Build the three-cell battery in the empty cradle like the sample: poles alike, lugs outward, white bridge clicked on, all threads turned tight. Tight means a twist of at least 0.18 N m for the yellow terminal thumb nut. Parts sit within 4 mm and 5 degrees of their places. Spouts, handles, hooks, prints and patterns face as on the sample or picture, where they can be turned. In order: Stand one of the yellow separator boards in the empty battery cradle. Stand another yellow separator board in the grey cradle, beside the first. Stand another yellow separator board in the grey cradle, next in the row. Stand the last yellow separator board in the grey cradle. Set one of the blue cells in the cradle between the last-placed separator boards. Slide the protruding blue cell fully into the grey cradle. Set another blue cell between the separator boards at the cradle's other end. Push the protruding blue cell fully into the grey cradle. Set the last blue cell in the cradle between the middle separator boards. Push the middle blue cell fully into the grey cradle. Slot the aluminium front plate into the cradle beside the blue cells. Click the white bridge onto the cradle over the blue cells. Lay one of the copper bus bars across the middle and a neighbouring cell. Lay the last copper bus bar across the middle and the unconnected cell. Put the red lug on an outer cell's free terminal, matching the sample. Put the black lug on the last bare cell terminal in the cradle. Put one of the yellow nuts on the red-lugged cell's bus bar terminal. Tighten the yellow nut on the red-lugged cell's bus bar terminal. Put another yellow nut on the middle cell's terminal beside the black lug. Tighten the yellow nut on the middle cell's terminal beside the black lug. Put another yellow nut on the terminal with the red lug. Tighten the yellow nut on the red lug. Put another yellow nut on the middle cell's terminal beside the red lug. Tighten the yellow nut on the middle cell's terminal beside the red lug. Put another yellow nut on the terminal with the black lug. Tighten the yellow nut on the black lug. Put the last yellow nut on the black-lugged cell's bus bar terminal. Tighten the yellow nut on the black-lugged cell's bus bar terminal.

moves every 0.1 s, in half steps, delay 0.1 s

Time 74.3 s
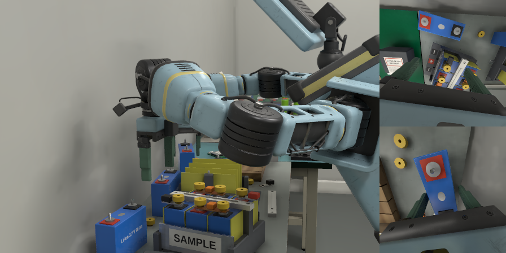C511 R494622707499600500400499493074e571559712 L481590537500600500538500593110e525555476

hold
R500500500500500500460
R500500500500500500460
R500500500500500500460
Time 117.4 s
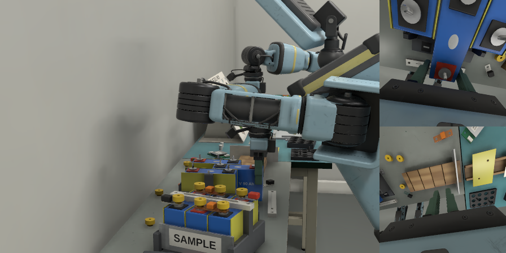C511 R555590722500600500520500598016e631546735 L551621621500600501521499598061e504553559

L528502493
L514500497
hold
hold
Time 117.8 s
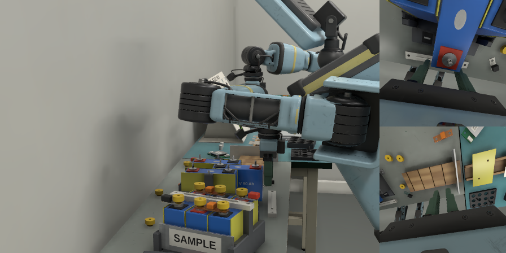C511 R555590722500600500520500598016e631546735 L556621620500600501521499598061e505554562

L500500500498500500460
L500500500498500500460
L500500500500500500463
hold
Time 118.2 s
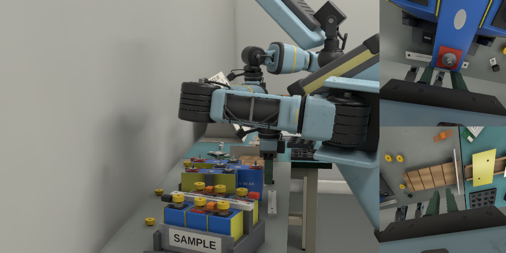C511 R555590722500600500520500598016e631546735 L556621620500600500521500598032e505554563

hold
hold
L498500500
L486500503
L472500507
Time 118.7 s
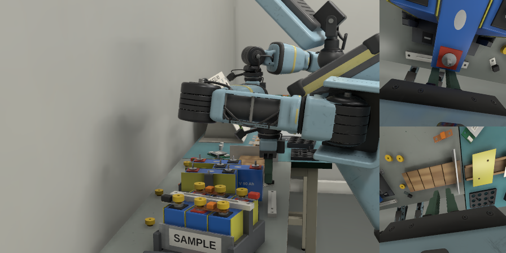C511 R555590722500600500520500598016e631546735 L556621620500600500521500598016e505554563

L461500508
L451500508
L445500511e494494478
L445500511
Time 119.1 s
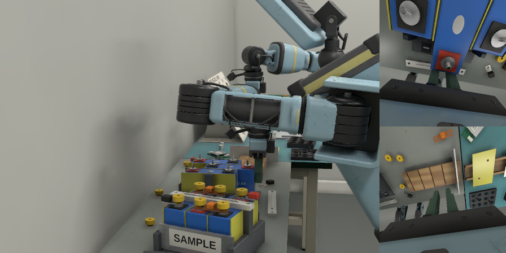C511 R555590722499600500520500598016e631546735 L548621622500600500521500598016e504554559

L455500508
L466500505
L474500504
L480500504
